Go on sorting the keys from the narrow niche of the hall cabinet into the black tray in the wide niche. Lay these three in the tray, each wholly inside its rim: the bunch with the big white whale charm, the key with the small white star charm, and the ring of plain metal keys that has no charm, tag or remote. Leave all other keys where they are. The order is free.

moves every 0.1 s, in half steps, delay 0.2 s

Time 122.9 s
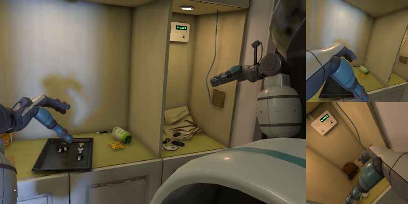C513 R568535520411542519526513596119t521486652i530630654m506630655e620615439 L434566444564555554535541416119t521513652i530370654m506370654e439627318

hold
Ri499500500m500498500
R500500500i497500500m500476498 L500500500
Ri494500500m501446482
Ri493500499m502435454
Rm502454449
Rm502481465
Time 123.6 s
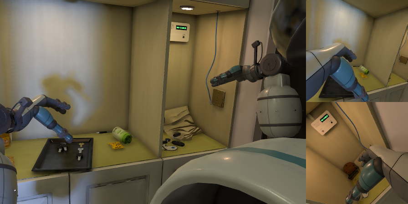C513 R568535520411542518526513596108t521486652i527630653m506600650e620615439 L434566444564555554535541416119t521513652i530370654m506370654e439627318

hold
Rm500498492
Rt500502501i500502500m500500494
R492506506m500500496 L495500489
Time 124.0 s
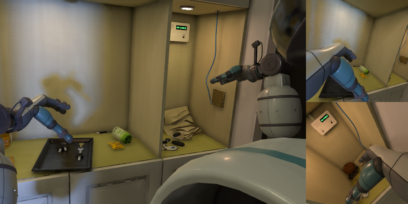C513 R568535520411542518526513596083t521486652i522626654m508555599e620615439 L434566444564555554535541416119t521513652i530370654m506370654e439627318

R480518517500498497500t500501500i500499500 L486500473
R466528525501494494500t500503501i500498501 L476500460
R458532530500494493500i500497501 L472500454
R456536534500494493500t500504501i500497501 L470500452
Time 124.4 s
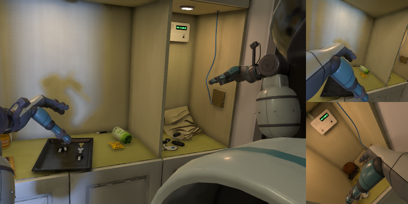C513 R566537522411543518525512596082t522488652i522626654m508554593e619615439 L433566442564555554535541416119t521513652i530370654m506370654e438627316

R457540533501494492500t500506501i500493501m500500499 L472502451
R460540534501494492500t500501500i500498500m501500500 L472500451
R460540534501494492500t500502500i500497500m500500501 L473500448
R460542534501494492500t500503499i500497499m500500501 L471498449
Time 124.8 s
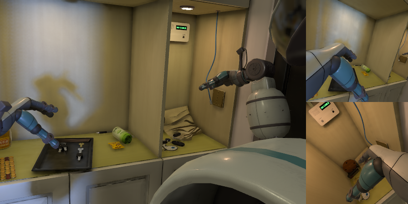C513 R557545529413548513521511597074t522493654i522621655m508554593e617615439 L427566432564555554535542416119t521513652i530370654m506370654e436628308

R461544535503494490500i499496500 L469500451
R464544536503494490500t499504500i499496500 L472502451
R465544537502494489500t500506500 L472502451e496502471
R467542536502494489500t500506500i500496500 L472500451
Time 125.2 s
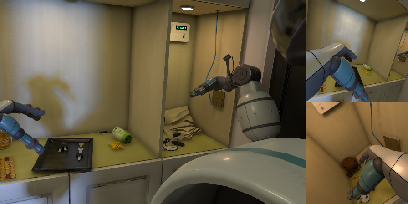C513 R549554536416553510517509598068t522497653i522616655m509554593e615615439 L421566421564555554535542416119t521514652i530370654m506370654e434628300

R469544535503494488500t500505500i500497500 L472500451
R469546535503494488500t500505500i500497500 L471500449
R470546537503494488500t500505500i500496500 L472500451
R473546537503492488500t500505500 L474500454
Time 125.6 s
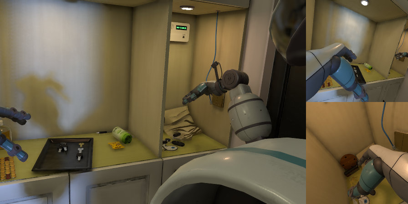C513 R542564544420560506512506599060t522503653i521612655m509554593e613613441 L415566411564555554535542416119t521514652i530370654m506370654e433628293

R474548536502492486500t500504500i500496500 L476500460
R475548538502494486500t500504500i500496500 L484500475
R475548538502494486500t500504498i500496500
R475548538502492486500t500504496i500496497 L499500498
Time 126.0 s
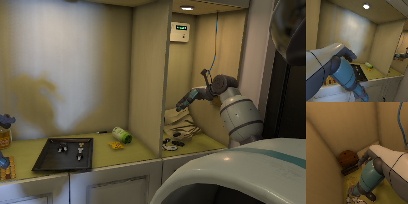C513 R536574551426567502506504600052t522509653i521608655m509554593e611611443 L409566401564555554535542416119t521514652i530370654m506370654e432628286

R475550538504492485500t500505493i500496495
R477550536505492486500t500503494i500495492
R477550534504492485500i501496492
R477550534504492485500t501503493i501496492
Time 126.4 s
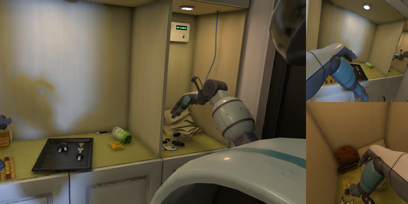C513 R530586560435576499500501600041t522516648i521601651m509554593e607605446 L408566399564555554535541416119t521514652i530370654m506370654e432627286

R476550535504492485500t502505493i501497496
R479552535504492485500t501507497i501495500m500500498 L500502500
R479550535504492485500t500501498i500500498m500500499
R479548530505494486500t500503493i501498492
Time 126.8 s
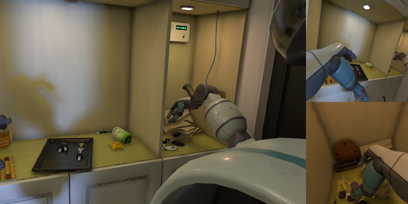C513 R526596566443582497494500600035t523520641i523596642m509554593e603602448 L408566399564555554535541416119t521514652i530370654m506370654e432627286

R483540525503494488500t501502493m500500501
R491526514503496490500t501503496i501497496
Rt500502499i500497499
R500502500t500499503i500498500
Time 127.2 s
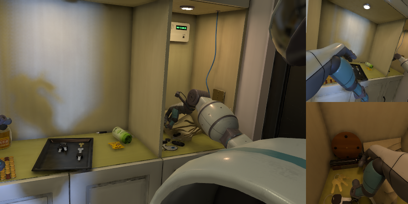C513 R522607573452588495487499599028t524525634i524592635m509554593e597595451 L408566399564555554535541416119t521514652i530370654m506370654e432627285

Rt500504500i501494498m500500497
Rt500501499i500499500m499500500
Rt500500499i500498500m499500500
R496504501t500501499i500500501m500500501
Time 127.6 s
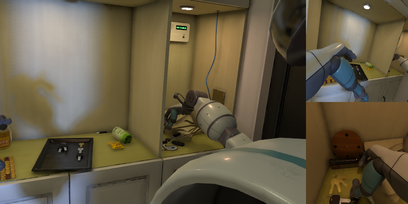C513 R522608574453588496487498599025t524526635i525589634m509554592e597595451 L408566399564555554535541416119t521514652i530370654m506370654e432627285

R483510500t500501499
R467518499501498502500t501505498i501496499m501500498
R452528498503496500500t500503500i500497500m500500501
R449536498502496499500t500504501i500496501m500500501
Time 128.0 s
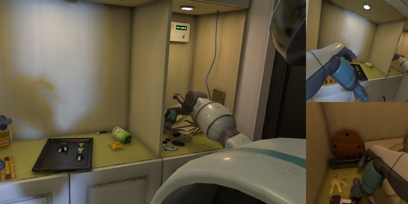C513 R520609574453588496487498599022t524528633i525587635m508554592e594595450 L408566399564555554535541416119t521514652i530370654m506370654e432627286

R462536498t500503501i500497501
R482532498502498499500t500503500
Rt500503500
R500506500t500501499i500497499m500500499
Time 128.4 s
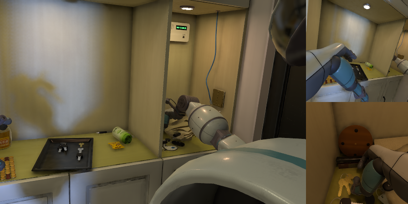C513 R511615573453588496485497599016t524532634i526583635m508554593e590595450 L408566399564555554535541416119t521514652i530370654m506370654e432627286

Rt500503498i501495498m500500496
R497502500t500505498i501494498
Rt500500501i500500501m500500502
R500500497498500501500
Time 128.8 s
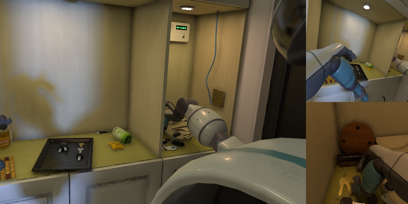C513 R511617573454588496484496599011t524535632i526579634m508554591e589596449 L408566399564555554535541416119t521514652i530370654m506370654e432627285

R502502496496498501500t500500501i500499500m500500502
R502504496t501506498i501494498m500500497
R501504494497498500500t500508497i501492497m500499496
R501506494497498500500t500502501i500500502m500500502
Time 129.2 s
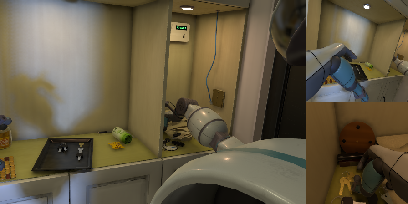C513 R511618573453588495484498599009t524536633i526578635m509554593e589596449 L408566399564555554535541416119t521514652i530370654m506370654e432627285

R502506496497498500500t500499501i500501501m500500503
R502510499t500503500i500498500m500501499
R500514500t499499501i499502501m500501501
hold
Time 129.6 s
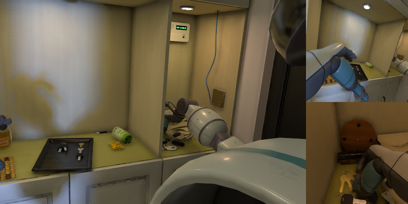C513 R511619572454588492483500598002t525541633i527574635m509554592e590596449 L408566399564555554535541416119t521514652i530370654m506370654e432627285

Rt500498501m500500502
Ri500501500
hold
R500502500
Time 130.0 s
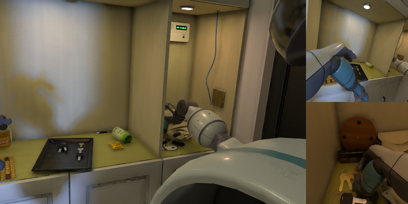C513 R511621572454588492482500598004t524541633i526575636m509555593e589597449 L408566399564555554535541416119t521514652i530370654m506370654e432627285

R500506500
R500510500
hold
hold
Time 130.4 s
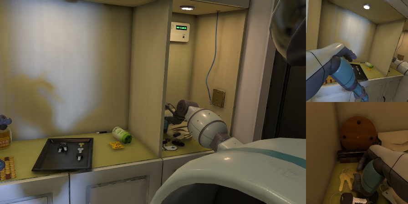C513 R511621572453588492483499598004t525541633i527576635m509555593e590597449 L408566399564555554535541416119t521514652i530370654m506370654e432627285

hold
R498508501t499499501
R498510501
R498512501
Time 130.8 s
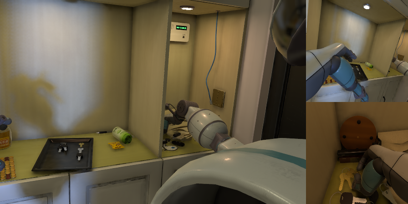C513 R511621572453588492483500598003t525541633i527576635m509555593e589597449 L408566399564555554535541416119t521514652i530370654m506370654e432627285

hold
Rt498498501
hold
Rt498500501i500498500
Rt499504501i500495500
hold
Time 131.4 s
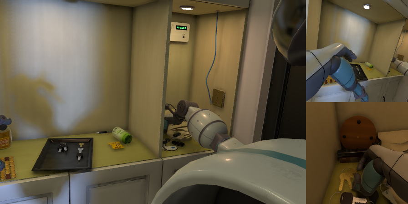C513 R511621572453588492483499598003t525541632i527576635m509555593e589597449 L408566399564555554535541416119t521514652i530370654m506370654e432627285

Ri501495500
Rt500502501i501495500
Rt499502501i500495500
Rt499500500i500498499
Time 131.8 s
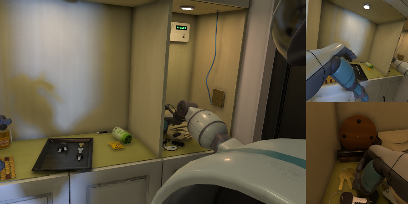C513 R511622572453588492483500598000t525545633i527570636m509554593e589597449 L408566399564555554535541416119t521514652i530370654m506370654e432627285

Rt500504497i501495496m500500497
Rt501508495i502492494m500499496
Ri502491494m500500496
Rt501510496i502490494m500500496
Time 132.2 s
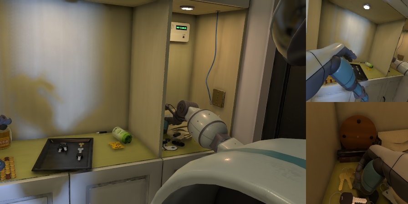C513 R511622572454588492483500598000t525545633i527569636m509554592e589597449 L408566399564555554535541416119t521514652i530370654m506370654e432627285

Rm500500496
Rt501509496m500500496
Rm500500496
hold
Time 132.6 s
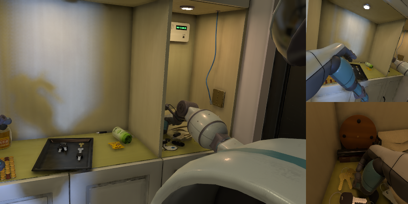C513 R511622572454588492482500598000t525546632i527569636m509554586e589597449 L408566399564555554535542416119t521514652i530370654m506370654e432627285

R499504498m500500496
R499500498
R500494500
R500486500m500501498
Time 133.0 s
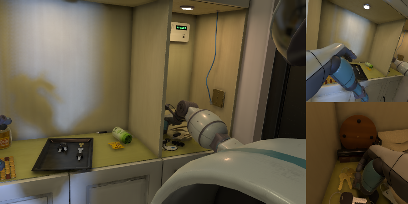C513 R511622572454588492482500598000t525546632i527569636m509554582e589597449 L408566399564555554535541416119t521514652i530370654m506370654e432627285

R500478500t500506497i501493496
R500468500t500504499i501495498m500501499
R502458499
R505448496
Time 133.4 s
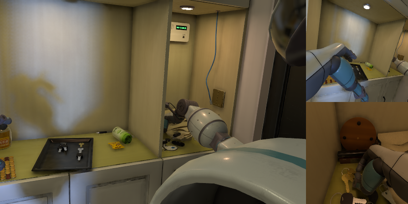C513 R511619572454588492482500598000t525545632i527569636m509555579e589596449 L408566399564555554535541416119t521514652i530370654m506370654e432627286

R510446493i501495497
R511452492
R510466493
R505482496
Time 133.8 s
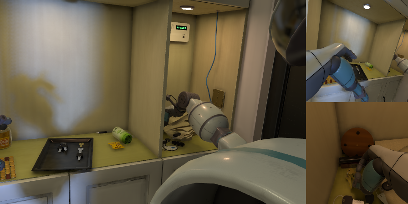C513 R512609571454588492482500598000t525546633i527569636m509556578e590594451 L408566399564555554535541416119t521514652i530370654m506370654e432627286

hold
hold
hold
hold
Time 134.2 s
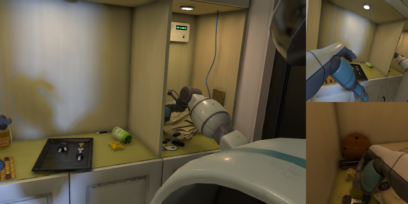C513 R513604570454588492483500598000t525546633i527569636m509556578e591593451 L408566399564555554535541416119t521514652i530370654m506370654e432627285

hold
hold
hold
hold
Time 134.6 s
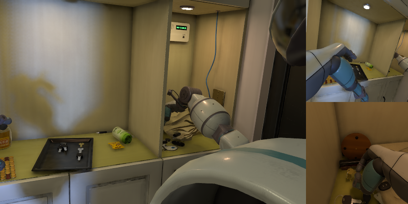C513 R513604570454588492482500598000t525546633i527569636m509556578e591593451 L408566399564555554535541416119t521514652i530370654m506370654e432627286

hold
hold
hold
R508490487500502500500
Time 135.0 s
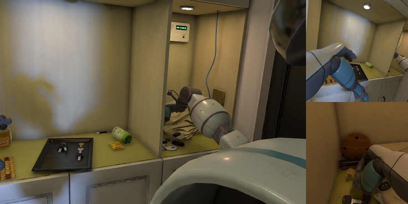C513 R513604570454588492482500598000t525546633i527569636m509556578e591593451 L408566399564555554535541416119t521514652i530370654m506370654e432627285

R515480469500504503500
R526470447500508507500
R534466428500510507500t500505498i501494496
R543466412500512507500i501493495
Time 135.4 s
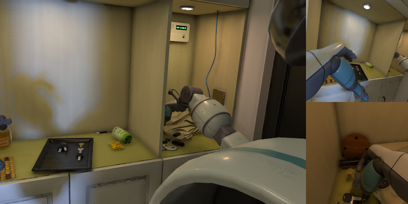C513 R514602567453588493484500599000t525546633i527569636m509556578e594596450 L408566399564555554535541416119t521514652i530370654m506370654e432627285

R543466402499514508500t501507497i502492495e566566462
R542472398499514508500t501508496i502491495
R541474396499514508500t501509495i502490494
R539478393499514508500
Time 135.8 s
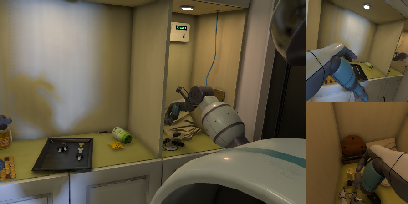C513 R523594547447585500495497600000t525545633i527569636m509556578e610614440 L408566399564555554535541416119t521514652i530370654m506370654e432627286

R538482391499514508500
R532484391499514508500t501509496
R526486390497514510500
R512488387497512510500
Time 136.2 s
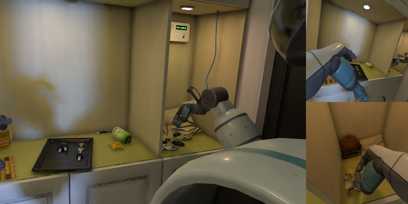C513 R531590528442581506505496600000t525546632i527569636m509556578e617624432 L408566399564555554535541416119t521514652i530370654m506370654e432627286

R495490390498512511500t500503500i502489493
R462494399498512511500
R431496414498510511500
R408496434497508510500
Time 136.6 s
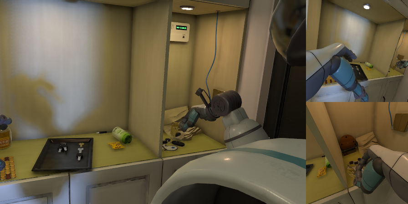C513 R533586502436576513517497598000t525551629i527567636m509556578e618636419 L408566399564555554535541416119t521514652i530370654m506370654e432627285

R395498450497504510500t501502501i502491494
R391498465496502508500t500499503i501494496e420502496
R391498475496500508500t500500502i501493495e420494499
R389496486497500507500t500500502e420490501
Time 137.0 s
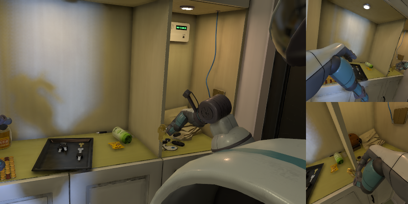C513 R513586489431571516522500597000t525550630i527567636m509556578e601639416 L408566399564555554535541416119t521514652i530370654m506370654e432627286

R387498493499498506500t501502500i502493495
R385498502t501503500i502492495e427480508
R387500508500496503500t501504498i502492494e454464528
R389502514501496502500t501505498i502491494e459460532
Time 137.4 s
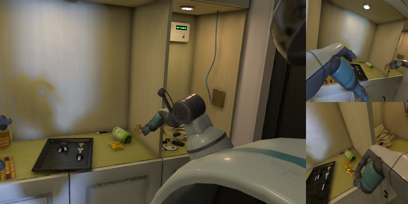C513 R493585486428568514522503597000t525549632i528566635m509556578e589637417 L408566399564555554535541416119t521514652i530370654m506370654e432627285

R392504519501494502500t501506498e463456534
R391508520503494500500i501490494e466454535
R390510522504494499500t501506498e470448541
R392518524504492499500e469448535
